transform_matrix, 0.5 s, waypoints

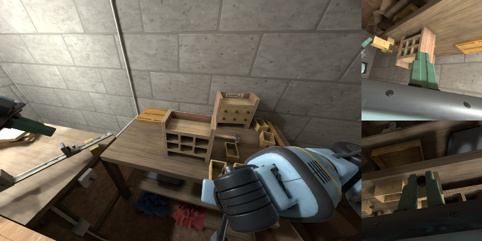R 374 -121 933, 41 -10 -91, 24 97 0, 14. L 478 373 1106, 26 -66 -71, 93 36 0, 0. Base. Head -1 35. Camera 202 -2 1328, 82 -2 -57, -2 -100 0
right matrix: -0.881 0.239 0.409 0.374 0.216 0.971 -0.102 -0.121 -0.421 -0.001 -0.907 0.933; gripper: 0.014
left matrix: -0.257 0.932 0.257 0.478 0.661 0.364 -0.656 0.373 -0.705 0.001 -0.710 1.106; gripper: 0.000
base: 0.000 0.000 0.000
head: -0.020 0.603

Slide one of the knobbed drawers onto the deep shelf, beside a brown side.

right matrix: -0.879 0.251 0.405 0.426 0.230 0.968 -0.102 -0.064 -0.418 0.004 -0.909 0.907; gripper: 0.000
left matrix: -0.257 0.932 0.257 0.478 0.661 0.364 -0.657 0.373 -0.705 0.001 -0.709 1.105
